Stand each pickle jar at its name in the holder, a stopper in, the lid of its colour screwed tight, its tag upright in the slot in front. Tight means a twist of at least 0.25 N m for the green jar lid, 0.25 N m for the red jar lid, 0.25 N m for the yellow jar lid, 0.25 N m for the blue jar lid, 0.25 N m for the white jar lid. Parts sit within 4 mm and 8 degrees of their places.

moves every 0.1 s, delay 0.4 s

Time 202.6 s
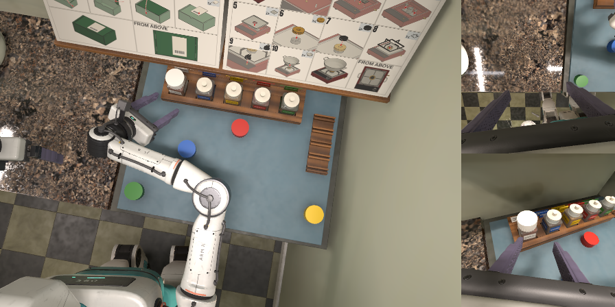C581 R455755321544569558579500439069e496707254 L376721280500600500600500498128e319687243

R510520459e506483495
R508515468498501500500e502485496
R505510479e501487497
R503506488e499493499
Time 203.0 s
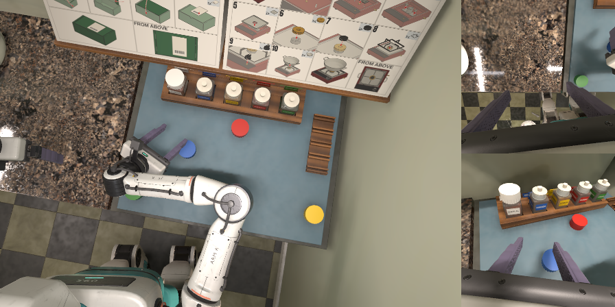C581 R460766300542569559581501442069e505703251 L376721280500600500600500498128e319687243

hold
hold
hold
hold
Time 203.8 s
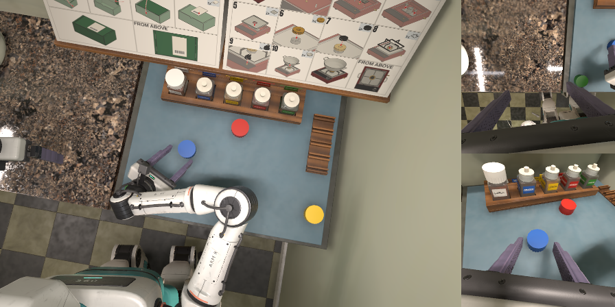C581 R463770289542570558581500441069e505698250 L376721280500600500600500498128e319686243

R511517514
R510515513
R506510508
R502504504
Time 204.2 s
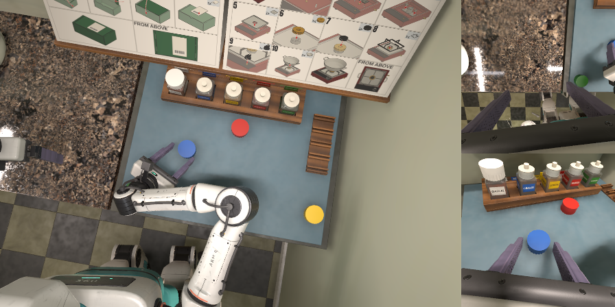C581 R466777294543570558581499441069e507702250 L376721280500600500600500498128e319686243

hold
hold
hold
R500500500500500500460
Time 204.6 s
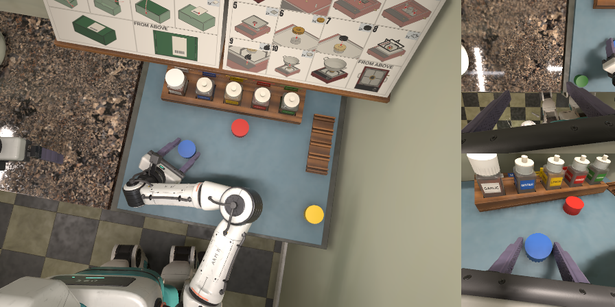C581 R468780297543570558581500441069e508704250 L376721280500600500600500498128e319686243

R500500500500500500460
R500500500500500500460
hold
R500500500500500500460
R500500500500500500490
R500500500500500500490
R500500500500500500490
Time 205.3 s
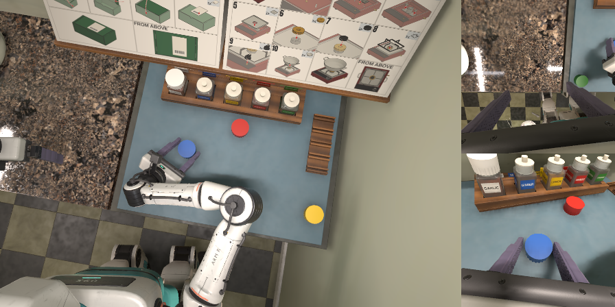C581 R468780297542570558581500441057e508704250 L376721280500600500600500498128e319686243

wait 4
R500497500
R500492500
R500481500500497500500e507486494
R501470502500492500500e514479488
R503460507500485500500e528476478
R505455512500479500500e540478468
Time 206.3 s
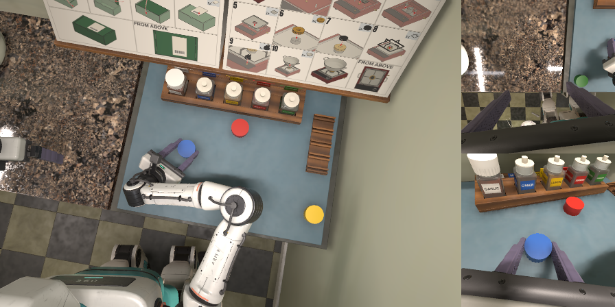C581 R468779297542570558581500441057e509703250 L376721280500600500600500498128e319686243

R506457519500474500500e546485461
R507463526500472500500
R509470532500472500500
R510477537500473500500
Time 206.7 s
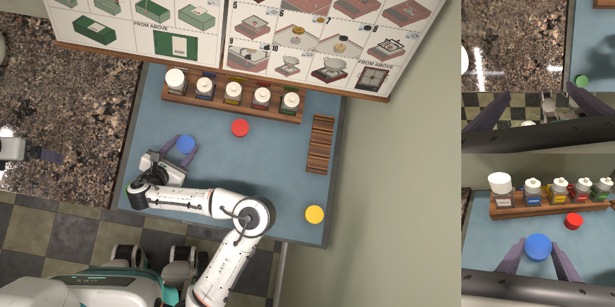C581 R470760301525570567594500465057e520694240 L376721280500600500600500498128e319687243

R511484541500475500500
R511490544500476500500e507507494
R512496545501479500500e500507503
R512501545501482500500e494509512
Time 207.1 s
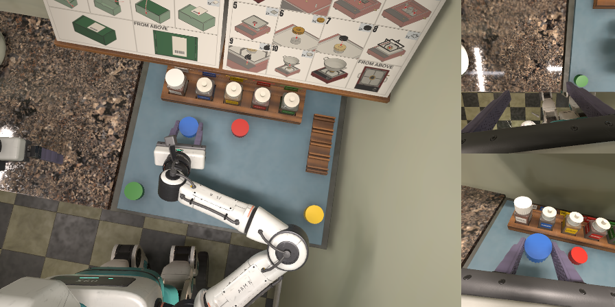C581 R474748316496570571600500506057e536694225 L376721280500600500600500498128e319687243

R510506541501487499500e489510518
R508509535501491499500e487510519
R505509525
R503507515
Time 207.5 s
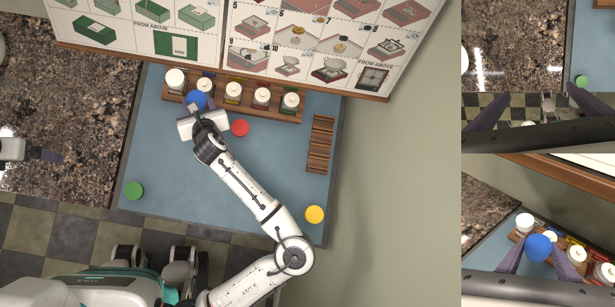C581 R478746333476570567594501533057e537698226 L376721280500600500600500498128e319687243

R501504506
hold
R499501500
hold
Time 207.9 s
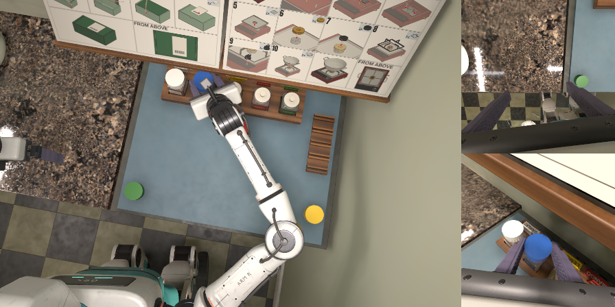C581 R481749345471570566591499540057e532701232 L376721280500600500600500498128e319687243

hold
hold
R500504499
R500509499
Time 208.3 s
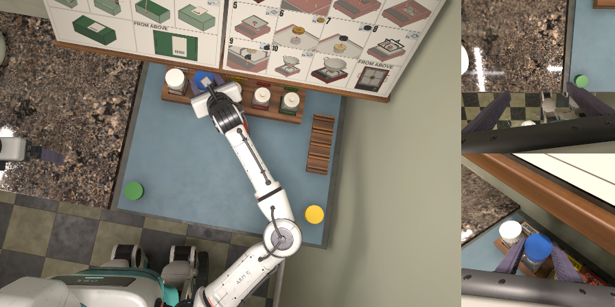C581 R481749345472570566592499540057e532701233 L376721280500600500600500498128e319687243

R500511500
R500511500
R500511499
R500511500
R500508500
